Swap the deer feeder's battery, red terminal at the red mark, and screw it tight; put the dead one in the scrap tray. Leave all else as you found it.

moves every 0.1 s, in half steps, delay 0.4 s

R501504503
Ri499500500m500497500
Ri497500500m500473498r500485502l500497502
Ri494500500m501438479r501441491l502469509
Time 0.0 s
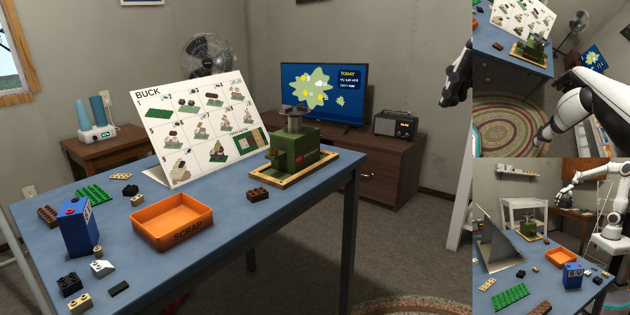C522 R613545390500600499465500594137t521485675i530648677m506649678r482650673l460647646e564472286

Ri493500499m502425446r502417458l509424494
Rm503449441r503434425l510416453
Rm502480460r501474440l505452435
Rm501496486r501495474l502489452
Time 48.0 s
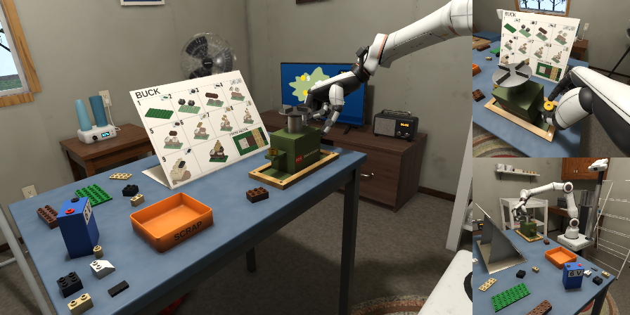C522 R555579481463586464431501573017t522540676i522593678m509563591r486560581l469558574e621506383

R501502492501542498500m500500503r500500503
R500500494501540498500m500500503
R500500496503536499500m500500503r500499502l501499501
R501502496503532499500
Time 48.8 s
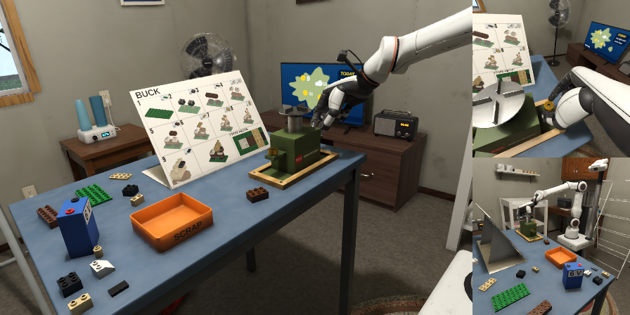C522 R556579480450586498496500600017t522540676i522593678m509562604r486558593l470556584e628504353

hold
hold
Rt500504500i500496500
R502502501500498500500
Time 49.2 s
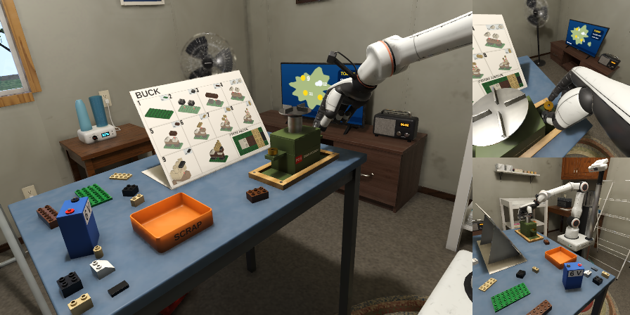C522 R556578480450586509517500599017t522540676i522593678m509562605r486557594l470555584e630505350

R502502501500496500500t499504500i500495500
R500502500500496500500t499500500i500495500
R500502500500496500500t500502499i500498499
R500502500500492500500t501508498i501493498m500500497r500501497l500501498
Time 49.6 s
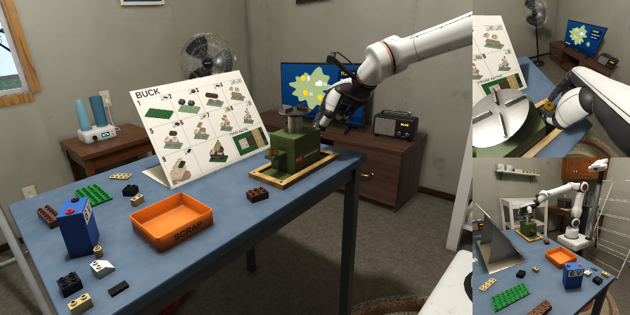C522 R556578480450586509517500598015t522541676i522592678m509562605r486557594l470555584e630505350

R502504501500484500500t501513497i502488496m500499495r500500496l501500496
R503502503500476500500t501514497i502486496m500500495r500500496l501501496
R501502503500470500500i502486496m500500495r500500496l501501496
R500502504500468500500t500513496i502486496m500500495r500500496l501501496
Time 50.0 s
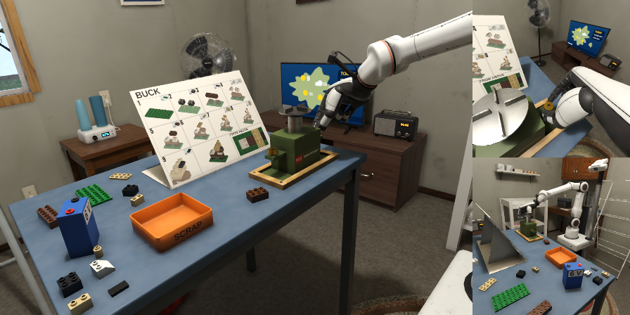C522 R556578480450587508515500599012t522543676i522589678m509562605r486557594l470555584e630505350

R500502504500464500500m500500496r500501496
R500502504500460500500i502486496m500500496r500501496l500501497
R500502504500460500500m500500496r500501496l500501497
R500502504499460502500m500500496r499501496l500501497
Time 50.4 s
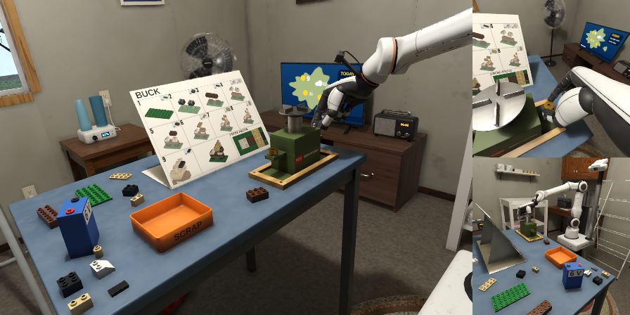C522 R556579480451587498495500600009t523545676i522588678m509562598r486557588l470557579e628504353

R500500504499458502500m500501496l500501497
R498502506499448502500r499502498
R495502507500430500500m500502498l500501499
R493502508498418499500
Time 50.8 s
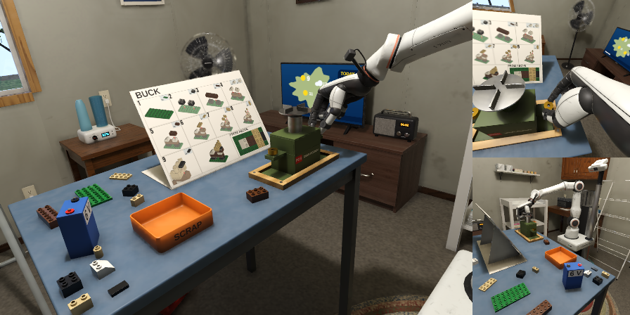C522 R556579480454587484467500594009t523545676i522588678m510562593r486558583l470558575e625504361

R492502505497416501500t499513497r500502499
R492502503497418501500
R490502503496420500500
R491502501496426499500
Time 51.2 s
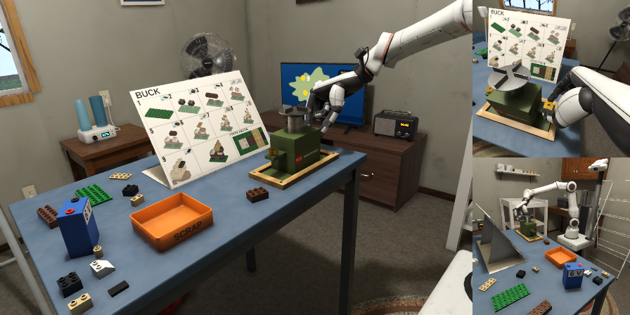C522 R555578481463587469435499576009t523545676i522588678m510563590r486560580l469559572e622506379

R492504499496434499500
R494502498496456499500
hold
hold
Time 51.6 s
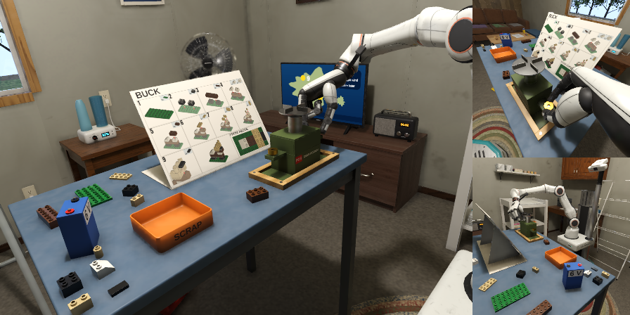C522 R555578481491587452402500519010t523545677i522587678m510564589r486561580l469559572e616516406

hold
hold
R501502496500500500500
Rt499508498i501492498
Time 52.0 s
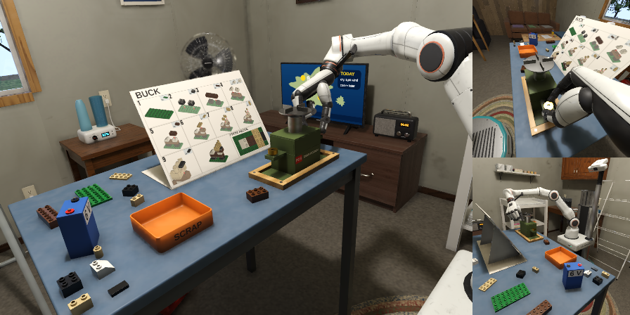C522 R554578481503587451400500493010t523545677i522587678m510564589r486561580l469559572e611526419

R501502496500504500500t500501500i500499500
R503502497500514500500t500499500i500501500
R505502498500530500500t500499500i500501500
R508502497500548500500t500498500i500502500
R510502495502566501500t501498500i500502500
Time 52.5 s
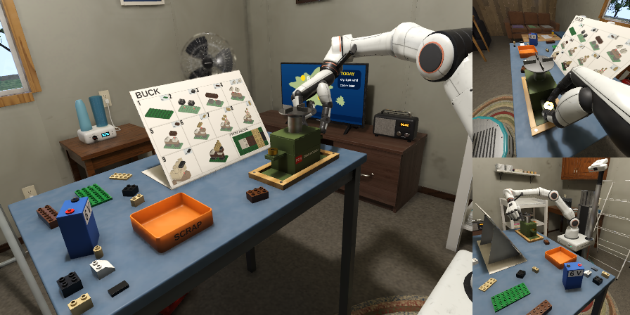C522 R554578481503587450400500493010t522545677i522588678m510564589r486561580l469559572e611526419

R512500496504576501500t501498500i500502500
R511498494504582501500
R510500491504584501500t499499500m500501504r500500504l500499502
R509500488504588500500m499498509r500499506l501497507
